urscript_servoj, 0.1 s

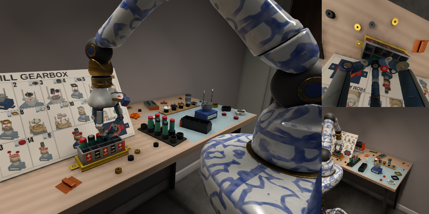R joints -39 37 2 95 -1 49 -48, 441 320 83, 0 0 -100, 2 100 0, 19, tips 0 -18 146, 16 9 146, -15 8 146. Torso joints 593. Base. Camera -84 436 332, 81 -50 -30, -52 -85 2
servoj([-0.6766, 0.6422, 0.0269, 1.6517, -0.0165, 0.8489, -0.8409])
rq_move(221)
set_thumb([0.000, -0.018, 0.146])
set_index([0.016, 0.009, 0.146])
set_middle([-0.015, 0.008, 0.146])
set_torso([0.593])
set_base([0.000, 0.000, 0.0000])

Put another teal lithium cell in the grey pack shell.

rq_move(217)
set_thumb([0.000, -0.019, 0.145])
set_index([0.017, 0.010, 0.145])
set_middle([-0.016, 0.009, 0.145])
